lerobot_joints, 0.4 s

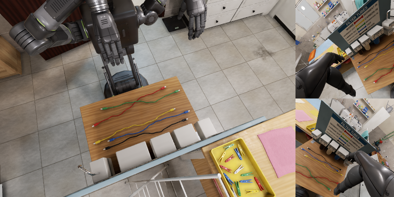R joints 135 20 -69 89 -85 113 -108, 366 -43 572, 0 0 -100, 100 0 0, 96, tips 15 -12 123, 21 106 124, 4 106 125, -13 107 122, -28 104 102. L joints 6 137 39 99 128 -81 35, 349 261 571, 0 -1 -100, -100 0 0, 96, tips 15 12 123, 21 -106 124, 4 -106 125, -13 -107 122, -28 -104 102. Torso joints 292. Base. Camera 777 -79 1048, -35 15 -93, 35 94 2
{"right_j1.pos": 134.6, "right_j2.pos": 19.7, "right_j3.pos": -68.6, "right_j4.pos": 89.5, "right_j5.pos": -84.8, "right_j6.pos": 113.3, "right_j7.pos": -108.2, "right_grip.pos": 100, "right_thumb_x.pos": 14.9, "right_thumb_y.pos": -12.0, "right_thumb_z.pos": 123.1, "right_index_x.pos": 21.1, "right_index_y.pos": 105.6, "right_index_z.pos": 124.2, "right_middle_x.pos": 3.9, "right_middle_y.pos": 106.3, "right_middle_z.pos": 125.3, "right_ring_x.pos": -12.5, "right_ring_y.pos": 106.7, "right_ring_z.pos": 121.6, "right_little_x.pos": -28.1, "right_little_y.pos": 104.4, "right_little_z.pos": 102.2, "left_j1.pos": 6.4, "left_j2.pos": 137.3, "left_j3.pos": 39.4, "left_j4.pos": 98.9, "left_j5.pos": 127.7, "left_j6.pos": -81.0, "left_j7.pos": 35.2, "left_grip.pos": 100, "left_thumb_x.pos": 15.0, "left_thumb_y.pos": 12.0, "left_thumb_z.pos": 123.1, "left_index_x.pos": 21.1, "left_index_y.pos": -105.6, "left_index_z.pos": 124.2, "left_middle_x.pos": 4.0, "left_middle_y.pos": -106.0, "left_middle_z.pos": 125.3, "left_ring_x.pos": -12.6, "left_ring_y.pos": -106.9, "left_ring_z.pos": 121.5, "left_little_x.pos": -28.1, "left_little_y.pos": -104.4, "left_little_z.pos": 102.2, "t1.pos": 291.6, "forward.pos": 0.0, "left.pos": 0.0, "turn_left.pos": 0.0}

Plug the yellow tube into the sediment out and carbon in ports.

{"right_j1.pos": 134.6, "right_j2.pos": 19.7, "right_j3.pos": -68.6, "right_j4.pos": 89.4, "right_j5.pos": -84.8, "right_j6.pos": 113.3, "right_j7.pos": -108.2, "right_grip.pos": 100, "right_thumb_x.pos": 14.9, "right_thumb_y.pos": -12.0, "right_thumb_z.pos": 123.1, "right_index_x.pos": 21.1, "right_index_y.pos": 105.6, "right_index_z.pos": 124.2, "right_middle_x.pos": 3.9, "right_middle_y.pos": 106.3, "right_middle_z.pos": 125.3, "right_ring_x.pos": -12.6, "right_ring_y.pos": 106.7, "right_ring_z.pos": 121.6, "right_little_x.pos": -28.2, "right_little_y.pos": 104.3, "right_little_z.pos": 102.2, "left_j1.pos": 6.4, "left_j2.pos": 137.3, "left_j3.pos": 39.4, "left_j4.pos": 98.9, "left_j5.pos": 127.7, "left_j6.pos": -81.0, "left_j7.pos": 35.2, "left_grip.pos": 75, "left_thumb_x.pos": 15.0, "left_thumb_y.pos": 12.0, "left_thumb_z.pos": 123.1, "left_index_x.pos": 15.4, "left_index_y.pos": -105.7, "left_index_z.pos": 124.2, "left_middle_x.pos": 6.1, "left_middle_y.pos": -43.9, "left_middle_z.pos": 80.0, "left_ring_x.pos": -10.4, "left_ring_y.pos": -39.8, "left_ring_z.pos": 74.2, "left_little_x.pos": -21.0, "left_little_y.pos": -39.8, "left_little_z.pos": 78.6, "t1.pos": 291.6, "forward.pos": 0.0, "left.pos": -0.2, "turn_left.pos": 0.0}
